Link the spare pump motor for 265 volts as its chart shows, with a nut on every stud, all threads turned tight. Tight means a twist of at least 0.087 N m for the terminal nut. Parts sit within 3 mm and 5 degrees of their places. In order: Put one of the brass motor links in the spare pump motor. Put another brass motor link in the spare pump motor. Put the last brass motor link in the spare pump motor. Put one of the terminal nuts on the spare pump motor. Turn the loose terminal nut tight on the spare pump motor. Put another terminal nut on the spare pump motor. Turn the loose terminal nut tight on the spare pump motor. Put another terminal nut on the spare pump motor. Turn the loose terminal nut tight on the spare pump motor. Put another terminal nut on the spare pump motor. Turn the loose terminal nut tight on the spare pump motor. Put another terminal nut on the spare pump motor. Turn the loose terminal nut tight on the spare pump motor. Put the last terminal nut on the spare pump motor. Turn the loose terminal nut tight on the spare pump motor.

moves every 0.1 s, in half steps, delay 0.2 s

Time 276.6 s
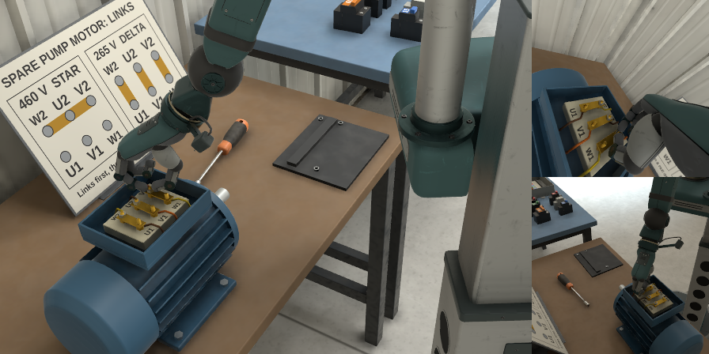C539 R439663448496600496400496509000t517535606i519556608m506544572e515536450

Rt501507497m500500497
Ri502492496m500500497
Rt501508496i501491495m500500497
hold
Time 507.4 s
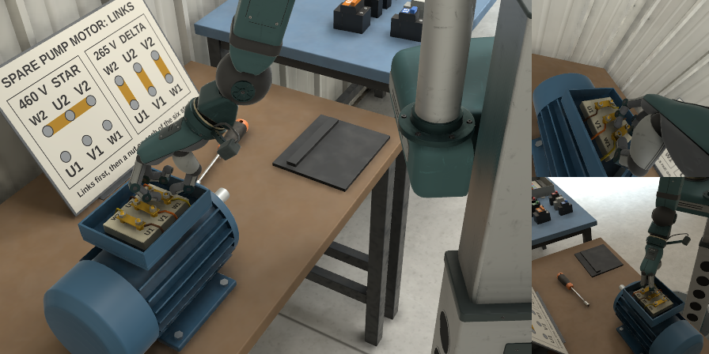C539 R446662444490599494401490509001t509535606i528557608m507544572e517533448

Rt505504499
Ri497497498
Rt506503498i497497498
Rt506504498i496497498
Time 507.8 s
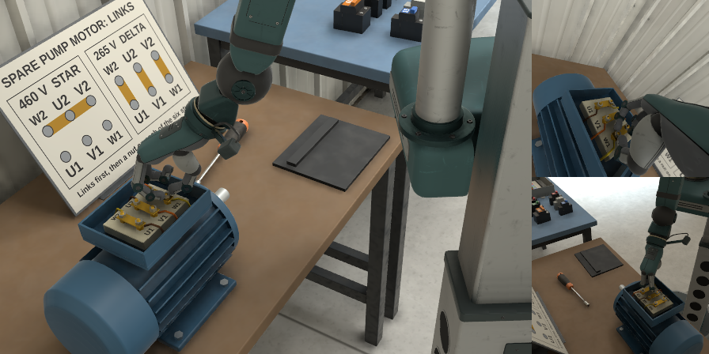C539 R446662444490599494401490509000t510537606i525553608m507544572e517533448

Rt507504497i496497497
Rt506504497i496497497
Rt506504497
Ri499496498
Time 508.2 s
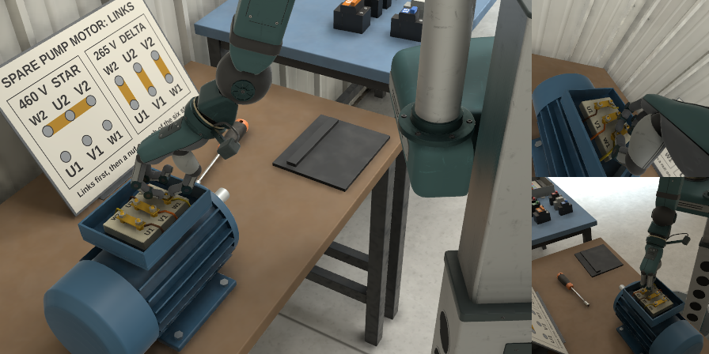C539 R445662444490599494401490509000t514536607i522555609m507544572e517533448

Rt503500500i499500500
Rt502499499i499503500
Rt502498499i499505500
Rt500498500i500505500
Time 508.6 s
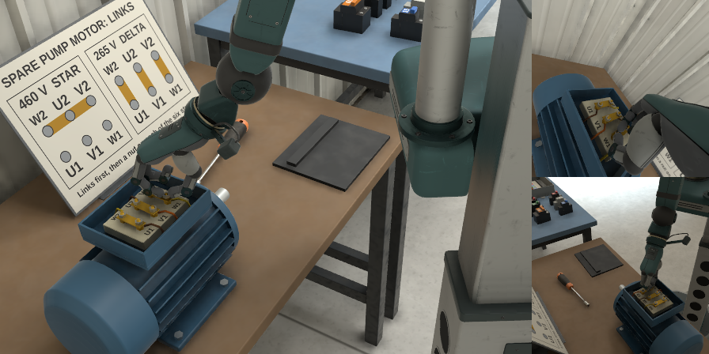C539 R446662444490599494401490509000t518535606i519556608m507544572e517533448

Rt495499500i504502500
Rt491500501i508499500
Rt489502500i509496500
Rt493503500i506496500
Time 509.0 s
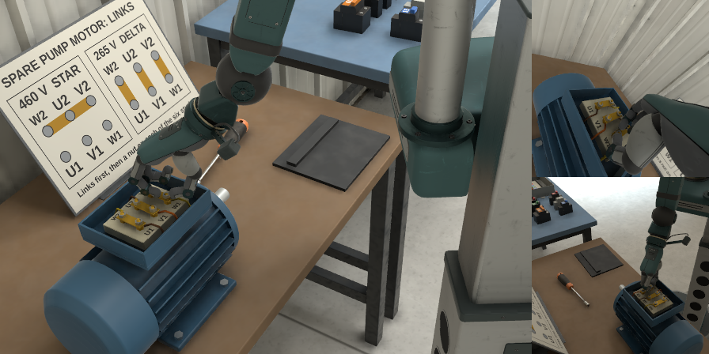C539 R446662444490599494401490509004t519533605i519561608m507544572e517533448

Rt498504499i501494499
Rt503506499i497493498
Rt505506499i496493498
Rt505504499
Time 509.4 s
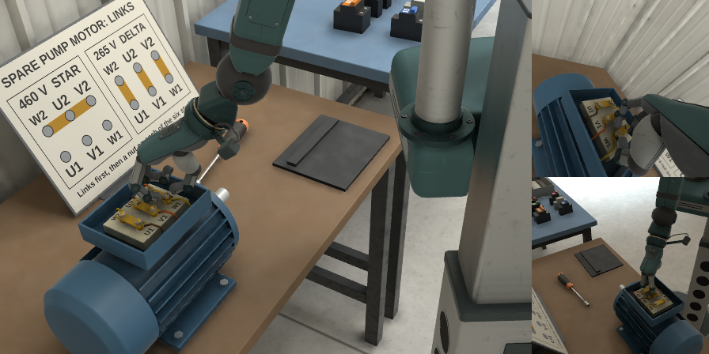C539 R446662444490599494401490509000t509536605i528556608m507544572e517533448

hold
Rt505503498i496497498
Rt506503498i496498498
Rt507504498i496498498
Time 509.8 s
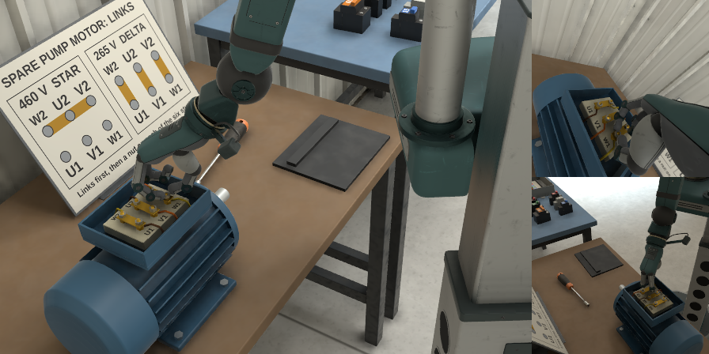C539 R446662444490599494401490509000t510537606i526553608m507544572e517533448

Rt507504497i497497497
Ri497497497
Rt505505498i498496498
hold
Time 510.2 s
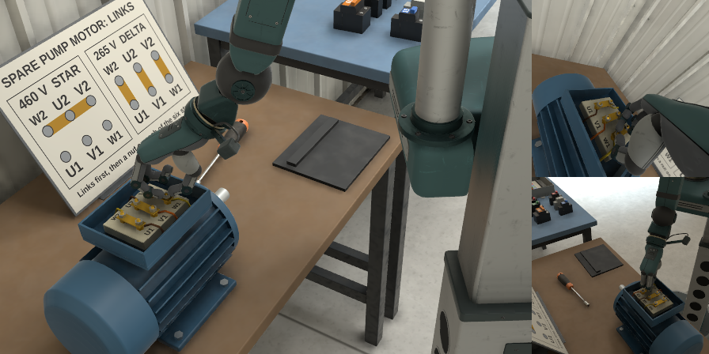C539 R446662444490599494401490509000t515536606i522555608m507544572e517533448

Rt503499500i499501500
Rt503498499i499505499
Rt501498499
Rt497498500i502504500
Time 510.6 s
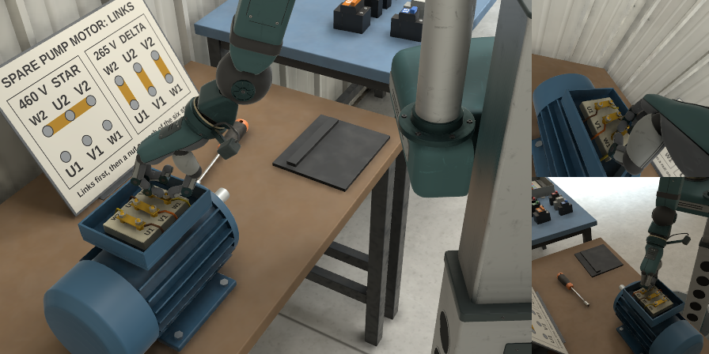C539 R446662444490599494401490509000t518535606i519556608m507544572e517533448

Rt492500500i507500500
R500500500t489501500i509497500
Rt491502500i507496500
Rt496503500i503495500
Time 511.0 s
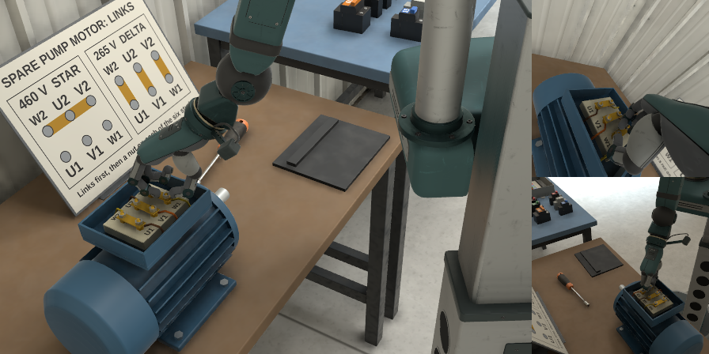C539 R446662444490599494401490509004t517533605i521561608m507544572e517533448

Rt501505500i498494499
Rt504507499i496493498
Rt505505499
hold
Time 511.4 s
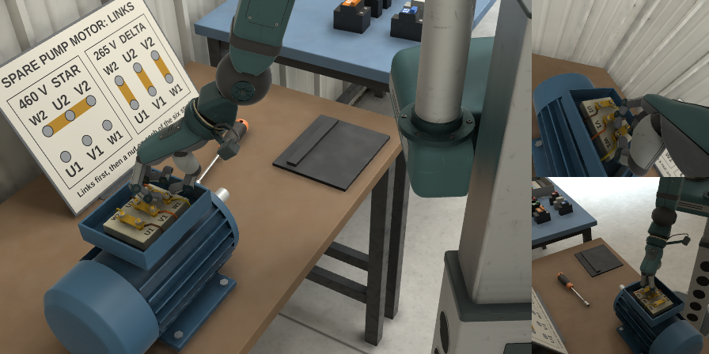C539 R445663444490599494401490509000t509536605i527555608m507544572e517533448

Rt506503498i497497498
Ri496497498
Rt507503498
Ri496497498
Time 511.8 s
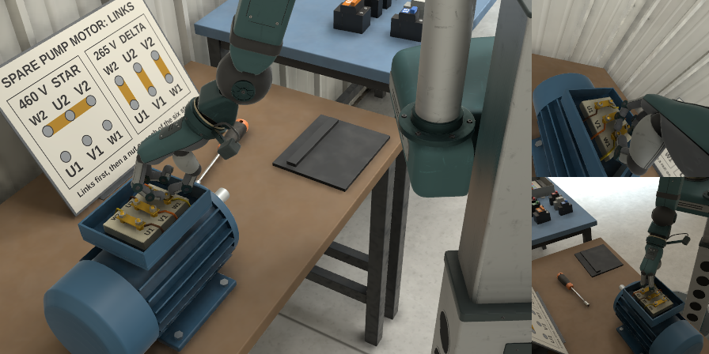C539 R446662444490599494401490509000t511537606i525554608m507544572e517533448

Rt506505497
Rt506505497
Ri499496498
Rt503500500i499501500
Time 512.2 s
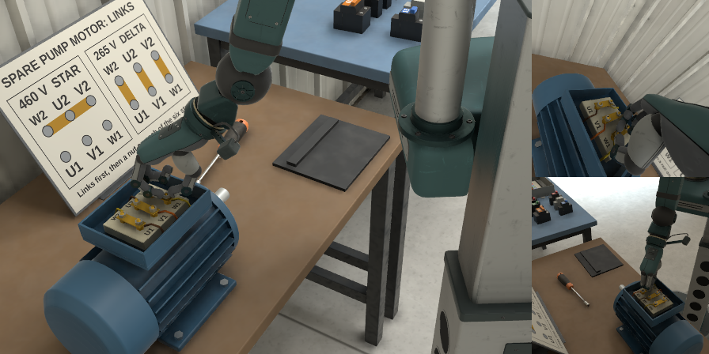C539 R445662444490599494401490509000t516535606i520555608m507544572e517533448

Rt502499499i499504499
Rt502498499i499505499
Rt499498500i501504500
Rt494499500i505501500
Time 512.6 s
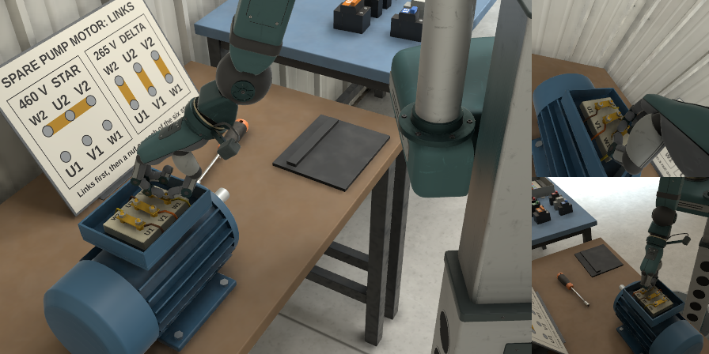C539 R446662444490599494401490509000t519535606i519557608m507544572e517533448

Rt490500500i509498500
Rt489502500i508497500
Rt493502500i504496500
Rt499504500i499494499
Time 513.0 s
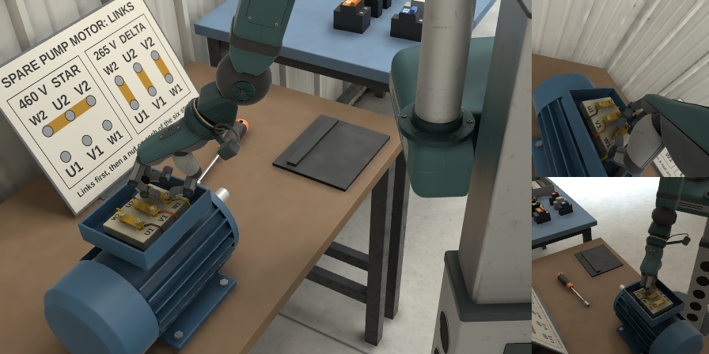C539 R446663444490599494401490509003t515534605i523560608m507544572e517533448

Rt504506499i497493498
Rt505507499i496493498
Rt505504499i497496499
hold
